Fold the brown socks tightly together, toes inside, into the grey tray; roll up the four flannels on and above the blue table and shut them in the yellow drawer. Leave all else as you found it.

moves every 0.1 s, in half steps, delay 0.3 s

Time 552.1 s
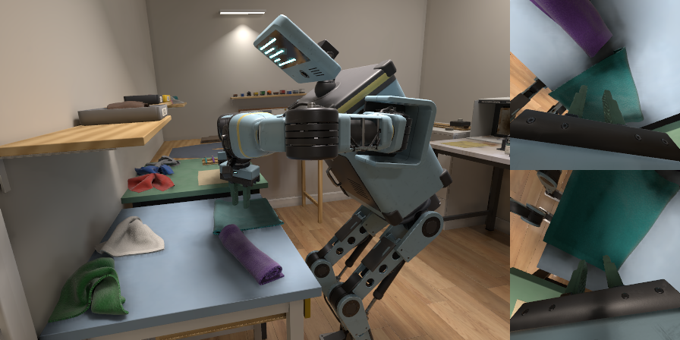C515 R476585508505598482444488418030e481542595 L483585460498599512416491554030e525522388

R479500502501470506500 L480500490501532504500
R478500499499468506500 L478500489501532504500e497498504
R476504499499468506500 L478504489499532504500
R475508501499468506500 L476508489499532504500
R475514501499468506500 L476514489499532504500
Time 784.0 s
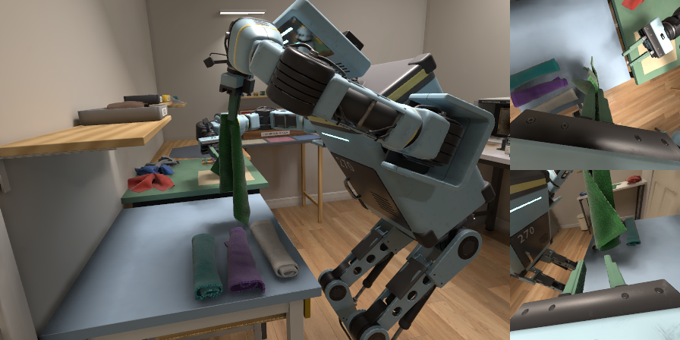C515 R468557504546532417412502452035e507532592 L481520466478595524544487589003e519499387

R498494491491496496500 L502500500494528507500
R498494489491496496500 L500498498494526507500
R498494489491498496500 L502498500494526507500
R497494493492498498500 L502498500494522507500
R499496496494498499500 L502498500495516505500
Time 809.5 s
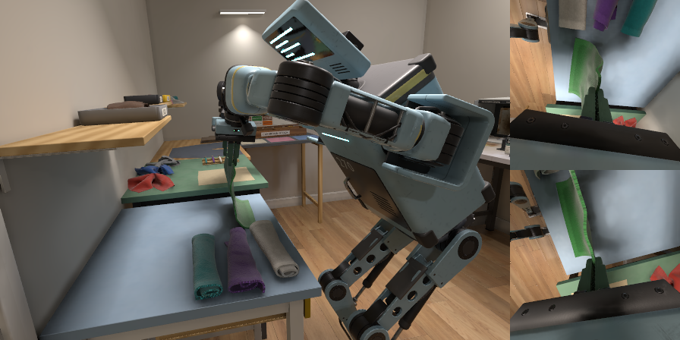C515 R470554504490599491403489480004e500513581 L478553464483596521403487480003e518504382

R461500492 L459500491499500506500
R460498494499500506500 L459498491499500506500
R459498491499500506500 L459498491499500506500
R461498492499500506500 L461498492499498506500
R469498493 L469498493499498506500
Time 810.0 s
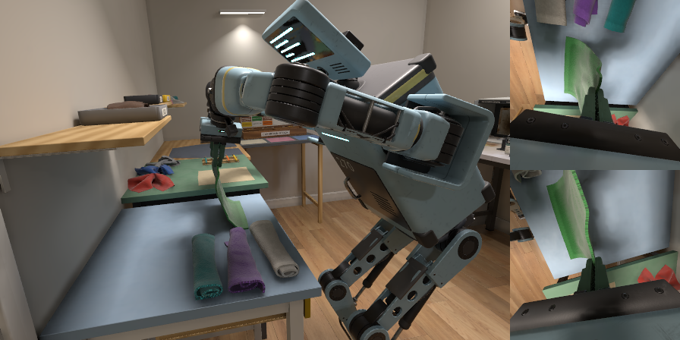C515 R459554501486599490403484480004e497514577 L467553462479596520403483480003e517504384

R478498495499500504500 L478498495
R488500498 L488498498
hold
hold
hold
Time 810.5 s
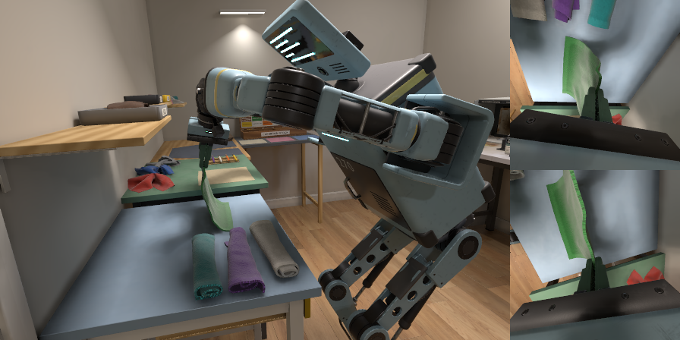C515 R450554499482598489404480480004e495514573 L458553460475595519404479480003e516506387

hold
hold
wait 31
R500494500 L498496500
R500490500 L498492500
R500484500 L500486500
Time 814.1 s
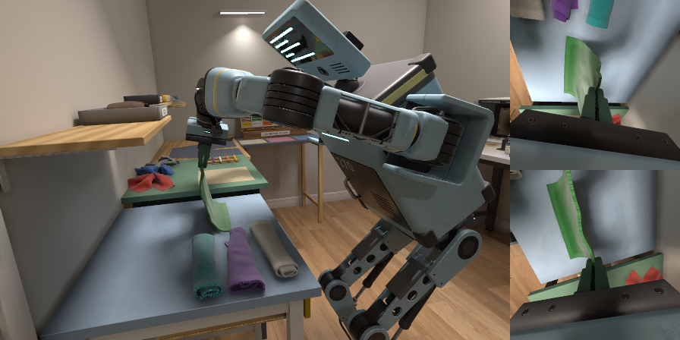C515 R449554499482598489404480480004e495514573 L457553460475595519404479480003e516506387

R498480500 L500484500
R498478498e503482497 L498482500
R498480498 L498484500500502500500
R500482500 L500486500
R500488500 L498490500
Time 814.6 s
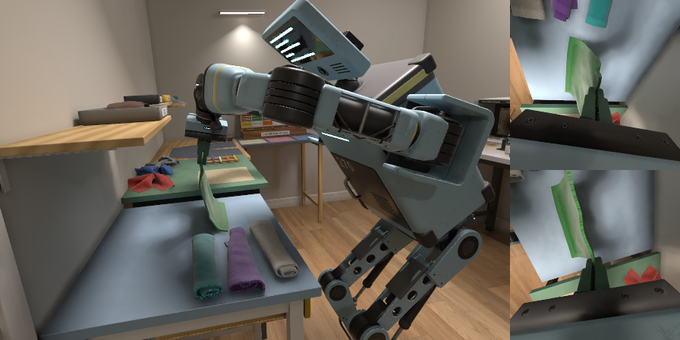C515 R449550499482598489404480480004e495513572 L457550460475595519404479480003e516505387

R500494500500500502500
hold
hold
hold
R506504501 L508504502
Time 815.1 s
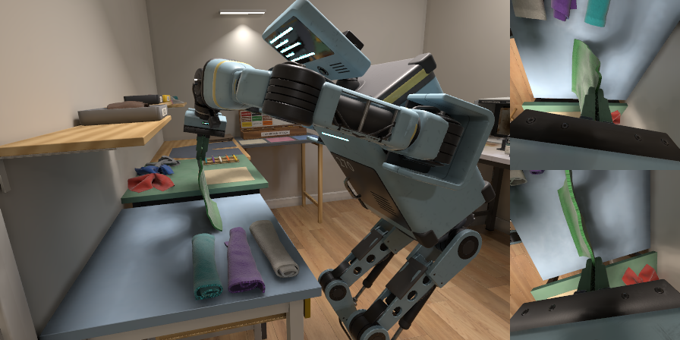C515 R449547499481598489404479480004e495510572 L456547460475595520404479481003e516504388

R514508503500500498500 L516508503
R522512505 L522510505
R527514506 L527514506502498498500e504496489
R529516508500500498500 L531516507
R531516507 L532516505500500498500
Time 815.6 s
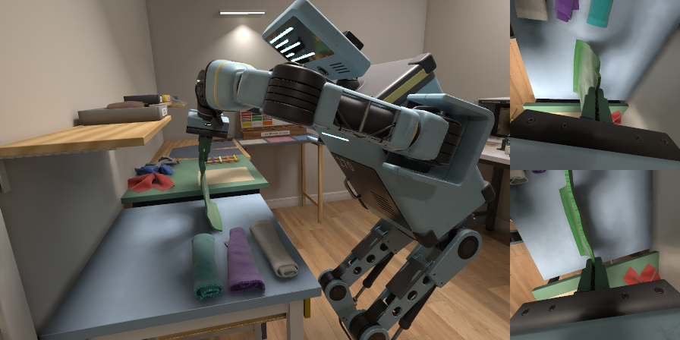C515 R451548499481598489404480480004e496511573 L459548461475595520404479481003e516504387

R531516507500500498500 L531518507
R531516507500500498500 L531518507501500496500
R531516507501500496500 L531516507
R531516507 L531516507500500498500
R532516505500500498500 L531516507500500498500
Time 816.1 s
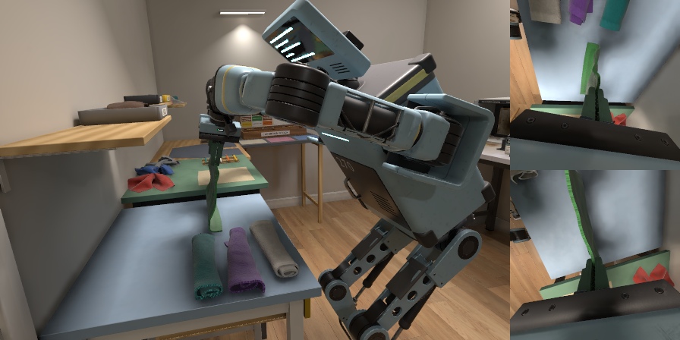C515 R459552501483598489404481480004e498513577 L467552462477595520404481480003e518504384

R532518505500500498500 L531516507e503496497
R529518506501500496500 L531516507500500498500
R531518507 L531518507501500496500
R529518506501500496500 L529520506
R529520506501500496500e508500510 L529522506501500496500
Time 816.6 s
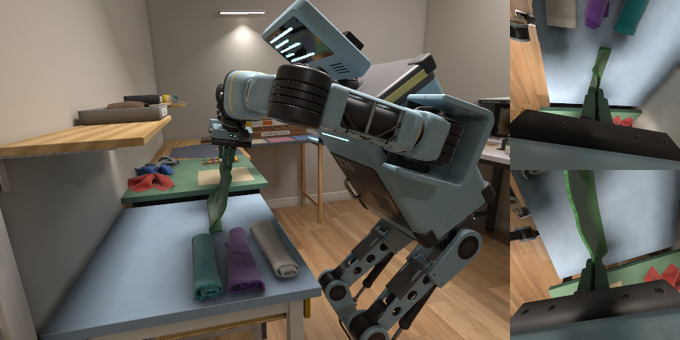C515 R468557503485598490403483480004e500515581 L476557464479595521404483480003e518505382

R529522506501500494500 L527522506501500494500
R527522506501500494500 L527522506501500494500
R525524505 L527524506501500496500
R527526506501500496500 L527524506501500496500
R527526506501500496500 L527524506501500496500
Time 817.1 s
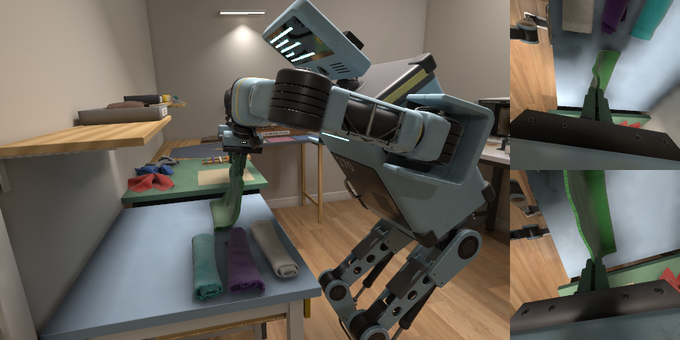C515 R476562505489599491403487480004e502516584 L484563466483596522403487480003e518506381

R525524505501500496500 L525524505
R523524505 L523524505500500498500e500500502
R525526505500500498500 L525526505501500496500
R525526505500500498500 L523526505
R523526505500500498500 L523526507500500498500
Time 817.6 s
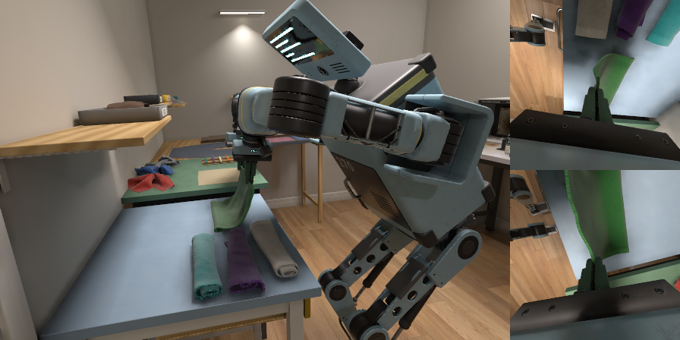C515 R484570506492599492402491480004e504520587 L492570467486596522403490480003e517509380

R522528505501500496500 L522528505501498496500
R520528504 L522530505
R520528504 L520530504500500498500
R520530504500500498500e505506507 L520530504
R518532504 L516530503500500498500
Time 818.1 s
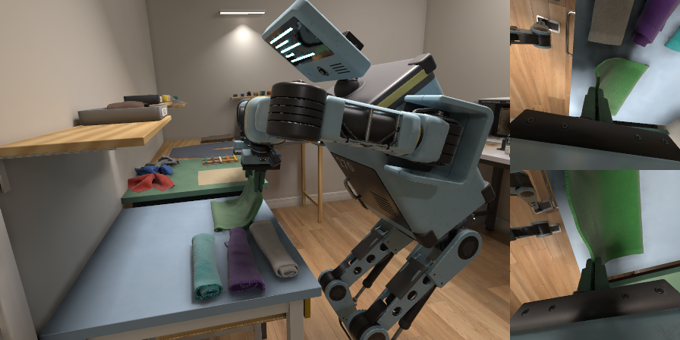C515 R489577508495600492402493480004e504523589 L497577469488597523402493479003e516511381

R516530503 L516532503
R516532503 L516532503500500498500
R516532503500500498500 L518530504
R516530503 L518532504
R516532503 L516532503e496512507
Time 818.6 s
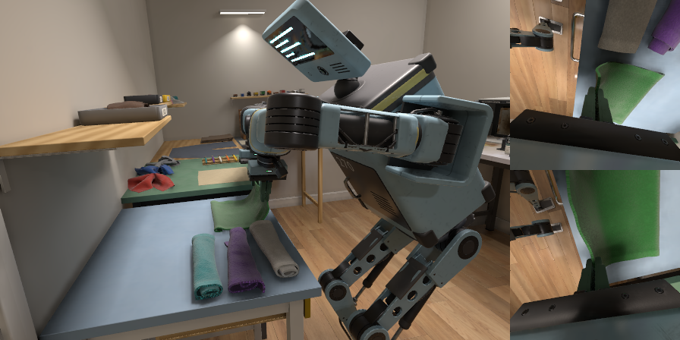C515 R494585509495600492402494480004e505526590 L502585470489597523402494480003e515516382

R516530503 L516530503e496510509
R516530503500500502504 L516530503500500502510
R514524503 L514524503500500502505
R510514500498500502509 L510514502500500502504
R506508501 L506508501
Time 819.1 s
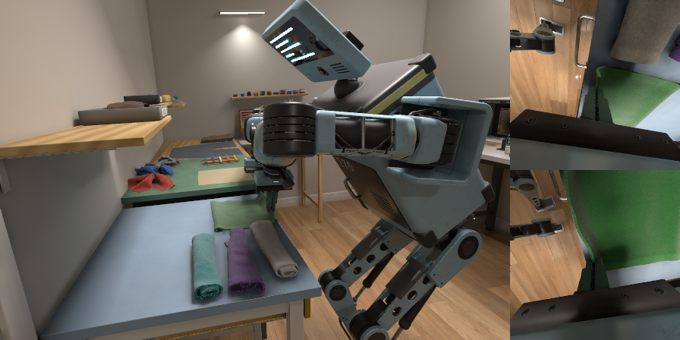C515 R499594510496600493402494480004e506530591 L507594471489597523402494480004e514519383

R504504501500500500508 L503504503500500500515
R500494500 L500494500500500498500
R498486500500500498504 L496486499500500498504
R496482499e499482496 L494482499500500498500
R494484499500500498500e498486498 L496484499
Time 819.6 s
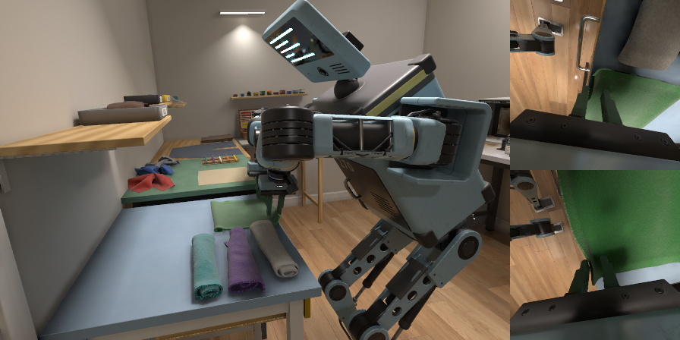C515 R501597510495600492402493480022e507532592 L509597471488597523402493480023e513522385

R496490499e498492498
Re500500500 L500498500
L500498500
hold
hold
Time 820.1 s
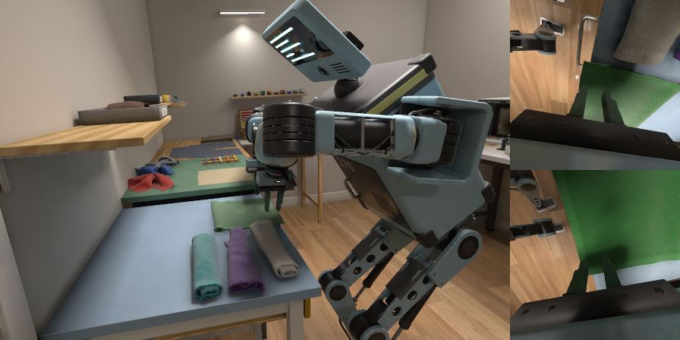C515 R500593510496600492402495480026e506529591 L508594471490597523402494480027e514520384

R496494499500500498500 L495494497500500498500
R488484499501500496504 L487484493501500496503
R476474499501498496500 L478474489501502494500
R466468497501494494500 L468468485500506492500
R462472496501484494500 L462472486499514496500
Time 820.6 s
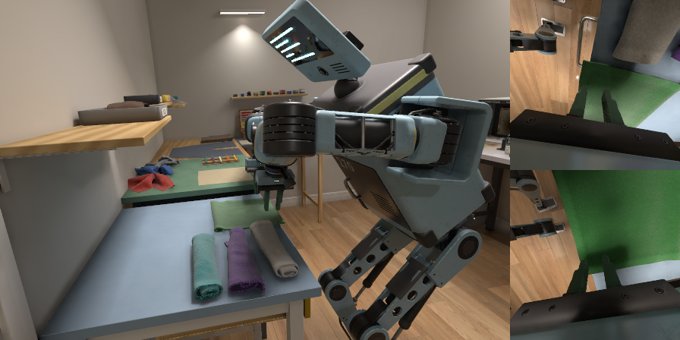C515 R499591510498600492402496480029e506529591 L507592470491597523402496480030e514519383

R464484498498474500500 L464482486498526502500
R465492501497468503500 L468492487497532505500
R467494499497464503500 L470494489494534507500e498496502
R470494498497464503500 L469494491494534507500e499496506
R469494500495466503500 L469494491497534505500e497498503
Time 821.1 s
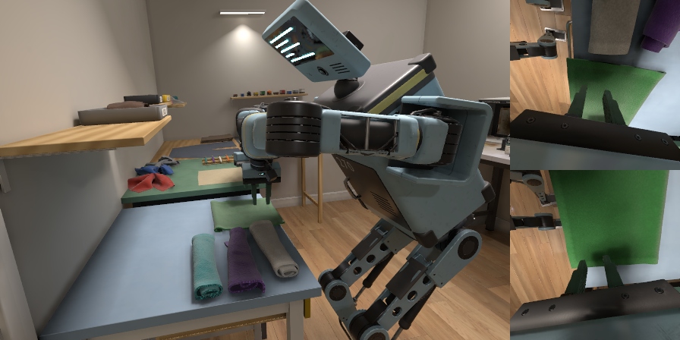C515 R490586509501600492406498466030e505527590 L498586467497597523400498494030e515518380

R471496500495466503500 L471496492497534505500e500504502
R472496498497464503500 L471496492494536507500
R472496498497464503500 L473496492494536507500
R473498500497466503500 L473498490496534507500
R471496500497466505500 L473498492496534507500
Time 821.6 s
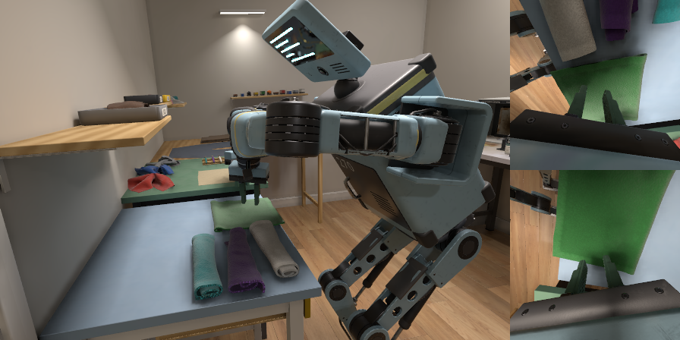C515 R482584509501599489423494437030e505527589 L490584464498598520404493527030e515519380

R472498498497464503500e495494495 L473498492495534505500
R472498498495464503500 L473498492495534505500
R471498500495466503500 L471498492496534507500
R471498500497466503500 L471500492496534507500
R471500500497466503500 L471500490496534507503e499496506
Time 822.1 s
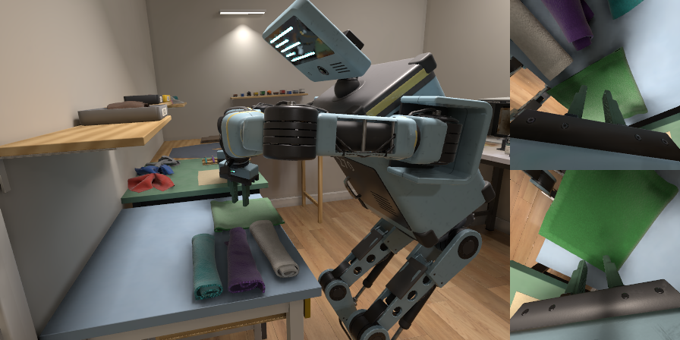C515 R474584509502599486448489415030e503527588 L483583462499599516418489557030e514520382

R469502500497466503500 L470502489497534505500
R467504501497464505500 L470504489497534505500
R465510501499466506500 L470512489497534505500
R463518500499466506500 L468518487499534506500
R463526500499466506500 L468526487499534506500
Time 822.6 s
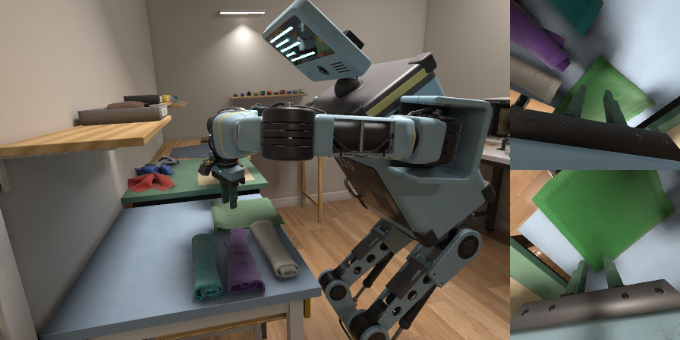C515 R465584509504599483482484403030e501528585 L474584459498599514444487582033e513522385

R463530502499466506500 L468530487499534506500
R469528502499470506500 L474528488499530504500
R475522501499476504500 L479522492499524504500
R485512501499486504500 L487514495500516502500
hold
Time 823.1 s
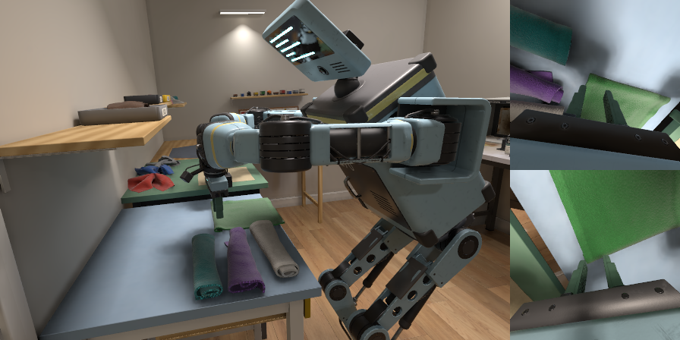C515 R455590509504598483514483402030e498531581 L465590456498599513473486595033e512527386

R500500500
hold
hold
hold
R502506502502500500500 L502504500
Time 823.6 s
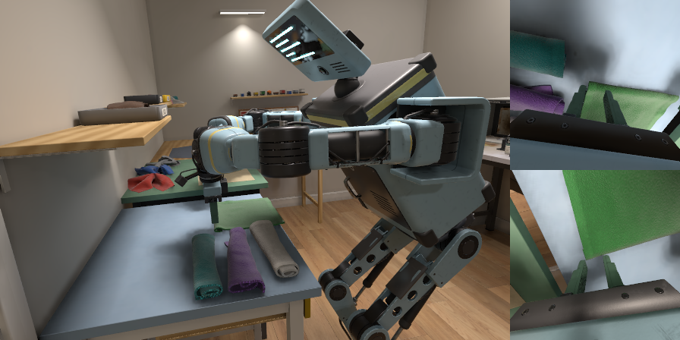C515 R453592509503598483520483404030e498532581 L464592455498599514480486597033e512529387

R505512505504500501503 L504510501500500502500
R507520506504500499500 L506520501e501504496
R507524508504500501500e500500500 L508526502502498502500e498506498
R503526505504500501500 L504528501
R502524502 L500526500
R502524500 L500524500
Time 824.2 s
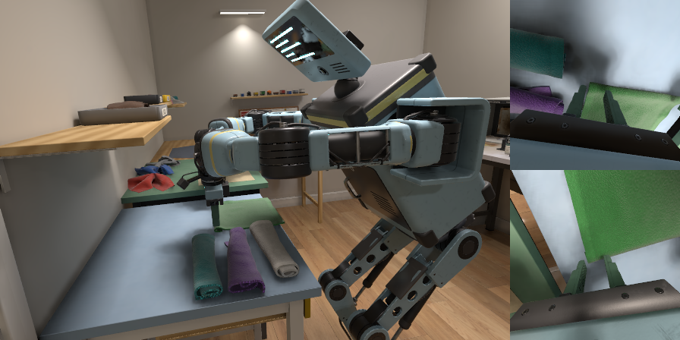C515 R454595510504599485520485403033e498533581 L465595456497599513480486597033e512530387

R500516500 L500516500
R498508500 L500508500
hold
hold
hold
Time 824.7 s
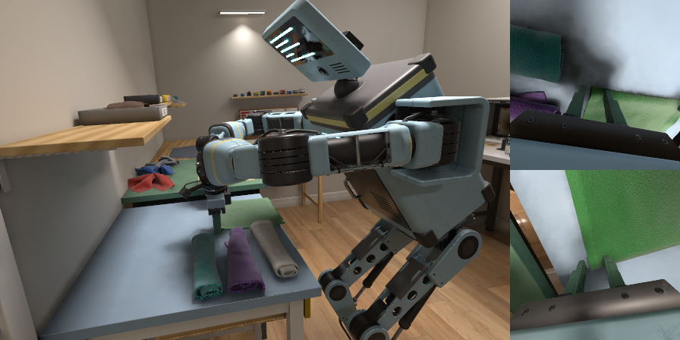C515 R454601510503599487520486403033e497534580 L465601456496599514479486597033e512533386

hold
R500502500 L500502500
R500504500 L500504500
R500506500
L500504500
R500504498 L500504502
hold
R500504500
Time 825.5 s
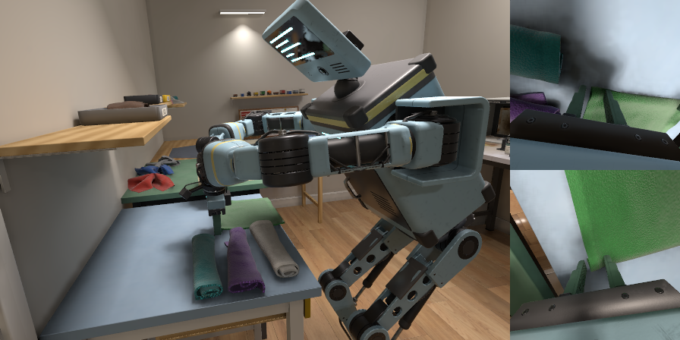C515 R454602510503599487520486403033e497535580 L465602456496599514479485597033e512533386

R500504500500500500496 L500504502500500500495
R500502498
R500502498500500500495 L499504504500500500492
R500502498502498500493 L499502504
R500504498502500500493 L500502502500500500493
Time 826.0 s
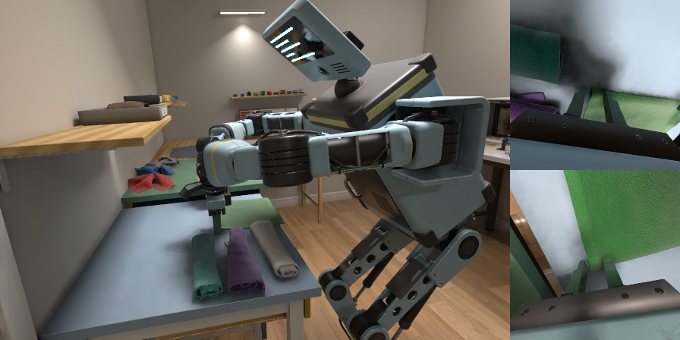C515 R454602510503599486520486403029e497535580 L465602456496599514479486597029e512533387

R500504498 L500504502
R500504500500500500497 L500504502498500500497
R500504498
R500504498500500498494 L498504502500500500495
hold
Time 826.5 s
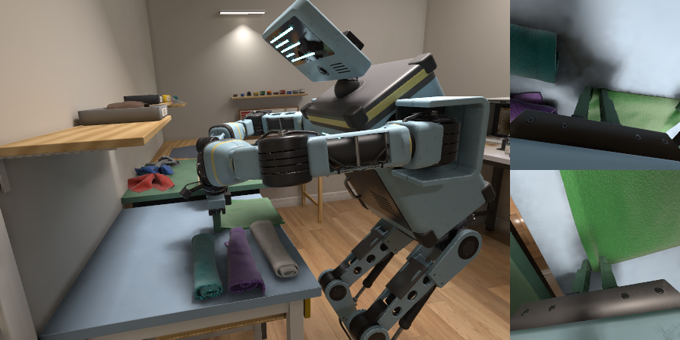C515 R455602509503599486520486403016e497535579 L465602457496599514480485597016e512533387

R500504500502500500497 L500504500498500498497
R500502498 L500504502
R500504498502500500495 L500504502498500500497
R500504498 L500504502
R500504498500500500495 L500504502500500500500
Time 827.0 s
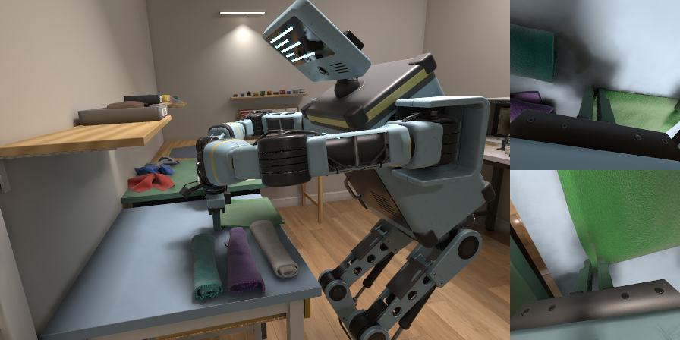C515 R455602508503599487521486403011e497535579 L465601458497599514480486597008e511533388

R501502496500500500495
L498504502
R500504498 L498504502500500500490
R500504500
hold
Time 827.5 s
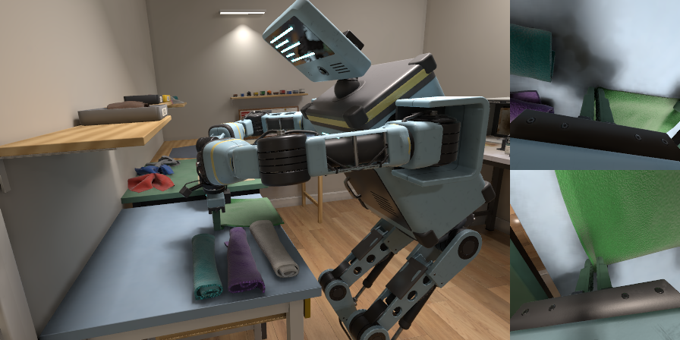C515 R455601507503599487521486403008e496535579 L465601458497599514479486597006e511533389

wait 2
R502490500492500498500 L502490500506500501500
R502476500485500495500 L504476501516502503500
R504460499475502493500 L505460503525502505500
R508450500467502493500 L508452502531502507500
R510450502465500493500 L510450502535500507500
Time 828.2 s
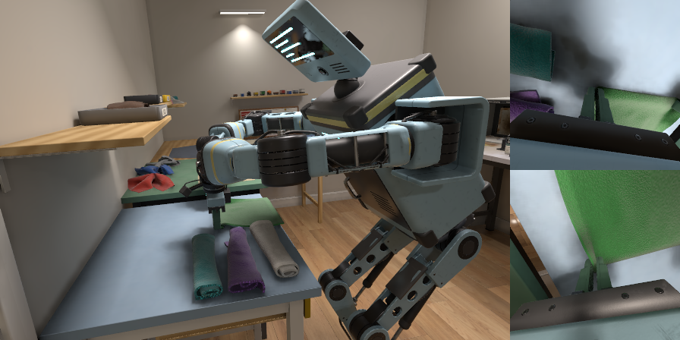C515 R455599508504598481520481404008e498535581 L465599459496598519480480596005e512533386

R510456502465500493500 L512454502536500506500
R510458502463500492500 L512458502538500506500e528514443
R512458502465500493500 L512458502538500506500
R510456502468506489500 L512454501536496502500
R510452500469510483500 L510452500535492497500
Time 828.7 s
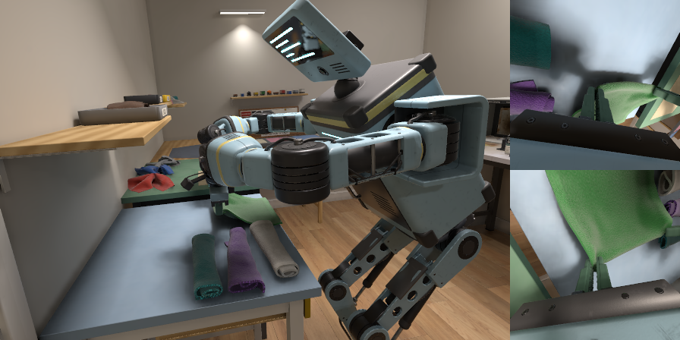C515 R457587508510588454517453413008e504535589 L467587459491588546482453587005e517535373

R508450500469510481500 L508450500534490495500
R508448500469510481500 L509450498534488495500
R508452500471510482500e519496516 L509452498536490495500
R508458500471510482500 L507456497536490495500
R506464499474510478500 L507464497533490491500
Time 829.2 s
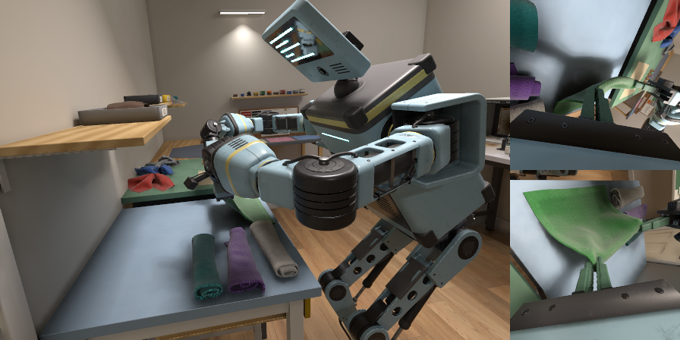C515 R460574508516569429504428431008e511537595 L470574459487569571477428565004e525541361

R506468499477512475500 L506468499530490484500e520520484
R506472499481510472500 L506474501529490480500
R508476500484510468500 L508476502527490477500
R506478499486510468500 L506478499525490477500
R506478501486510468500 L506478499526490475500
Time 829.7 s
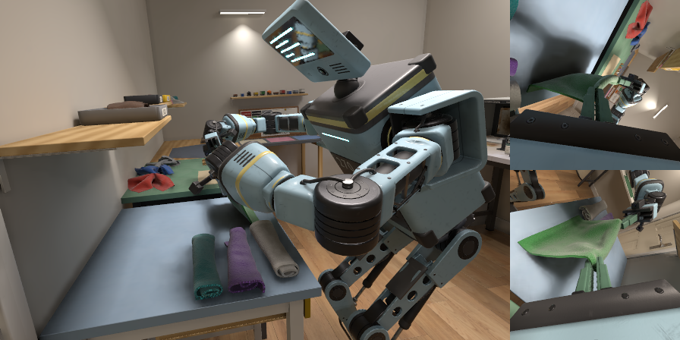C515 R462563508520544412478415452007e516538599 L472563459484544588461415536004e533548354

R506480499486510468500 L506480499526490475500
R504484499487510467500 L504484499526490475500
R504486499487510467500 L502484498525490477500e516520493
R502486500486510468500 L502488498525490477500e513518495
R502490500493508468500 L502492498522492474500
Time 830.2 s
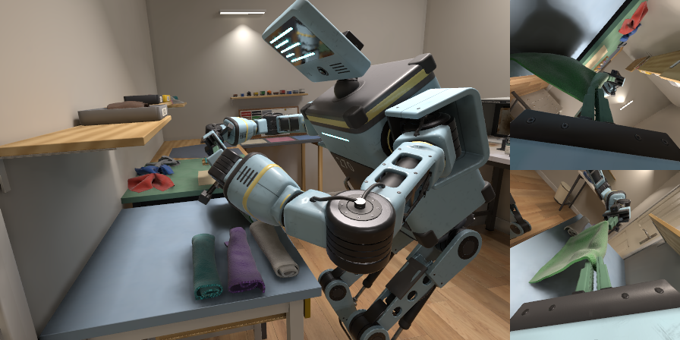C515 R463558508522528406451420465007e517539600 L474558459483528595442420513004e536554352

R500494498497508467500 L502494500517492469500
R500496498501506465500 L500494498513494466500
R502498498504504464500 L500496498509496465500
R500498498506504464500 L500498498507496465500
R500498498506506464500 L500498498507494465500
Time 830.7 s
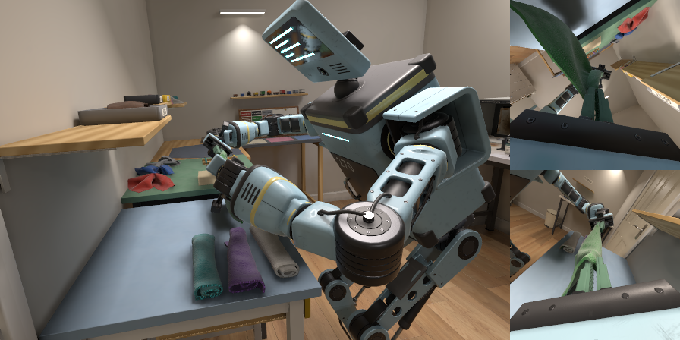C515 R464555508520514403424440476007e519540601 L474555459481513597421440492004e539558351

R500498500506506464500e500490500 L500498498509494465500e501486494
R500498500507504467500 L500500498509496465500
R500498498507504465500 L500498498509496465500
R501500496506504464500 L500498498508496463500
R500498498506504464500 L500498498507496465500
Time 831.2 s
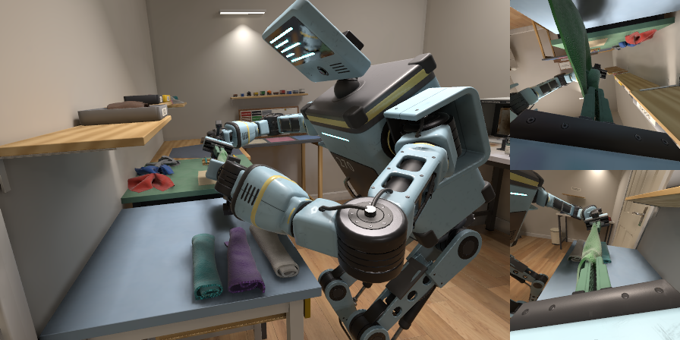C515 R464554508520512403408467477006e519539601 L475554458480512597407466485004e539556350

R500498498506504464500 L501500496509496465500
R500498498506504464500 L501500496509496465500e502506500
R500500498507504465500 L500500498509496465500
R500500498507506465500 L500500498507496465500e502506500
R498500498507506465500 L498498498507496465500
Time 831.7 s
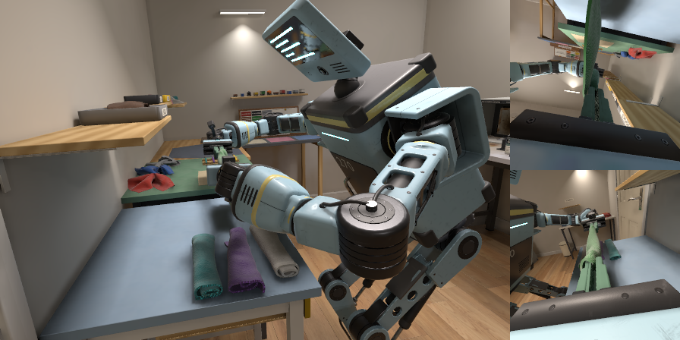C515 R464554507521511403402501479006e518538601 L475554457480511597402500480004e540554349

R498500498507504465500 L498500498507496465500
R498500498507504465500 L498500498508496463500e502504500
R500500498506504464500 L501500496507496465500
R500500498506504462500 L500500498507496465500
R500502498507504465500e496490499 L498502498507496465500e500504500
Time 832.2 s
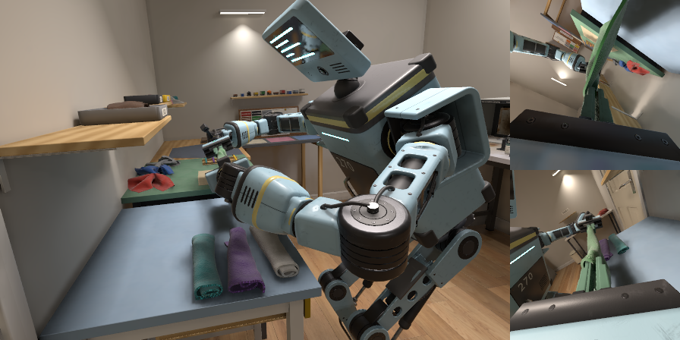C515 R464554506520511403407534485006e518538601 L474554457480511597409534478004e540554349

R498502500507504465500 L498502498508496463500
R498500500507504465500 L500502498508496463500
R498500498508504463500 L499500496507496465500e502504500
R498502498508504463500 L499502496507496465500
R498502498507504465500 L498502498507496465500
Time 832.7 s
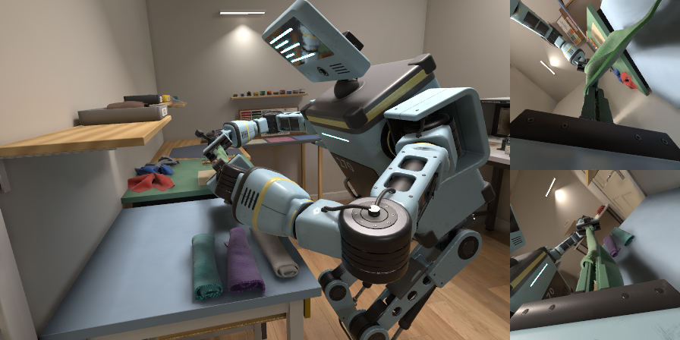C515 R464554506520510403424564491006e518536601 L474554456480511597426564478004e540555349

R498502498507504465500 L498500498507496465500e502506502
R498502498507504465500 L498502498507496465500
R498502498507504465500 L498504498507496465500
R498502498507504465500 L499502496507496465500
R498502498506504473500 L500502498506498471500
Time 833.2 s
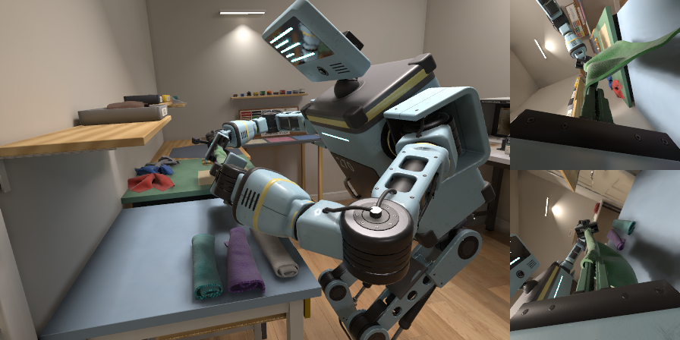C515 R463555505520510403452588499006e517535600 L474555455480511597455587481004e541556349

R500502498504502480500 L500502498504498480500e502508502
R500502500502500488500 L500500500502500488500
L500500500501500496500
R500500500
hold
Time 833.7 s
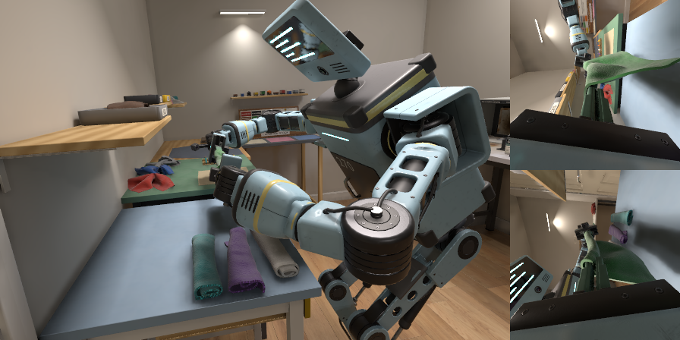C515 R463555505520510403473596504006e516535600 L474555455480511597477596485004e541556349

hold
hold
hold
hold
hold
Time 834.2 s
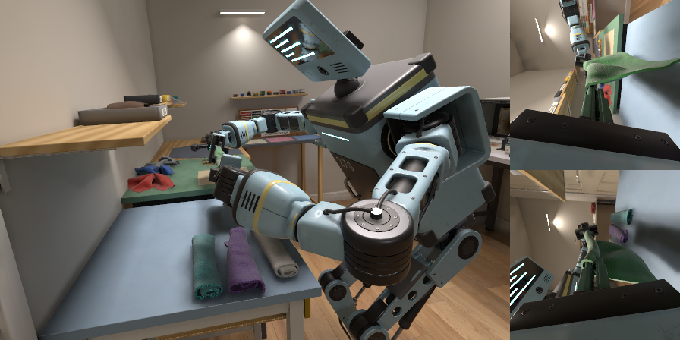C515 R463555504520510403473596504006e516535600 L474555455480511597477596485004e541556349

hold
hold
hold
hold
hold
hold
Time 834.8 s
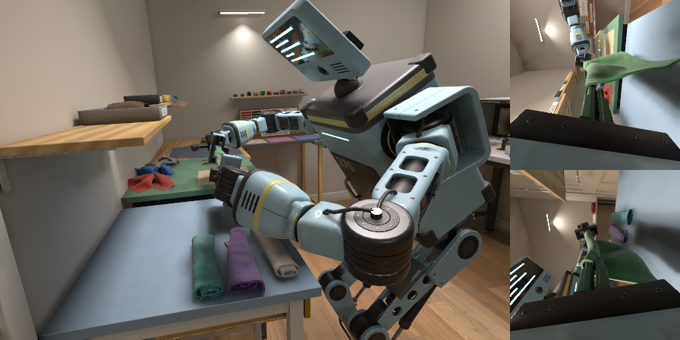C515 R463555505520510403473596504006e516535600 L474555455480511597476596485004e541556348

hold
R500500500500500498500 L500500500500500498500
R500500498502502492500 L498500498502498492500
R499500494503502484500 L499500494503498484500
R498500489505502475500 L501500488505498475500
R497500487507504467500 L499500485507496467500e507506495
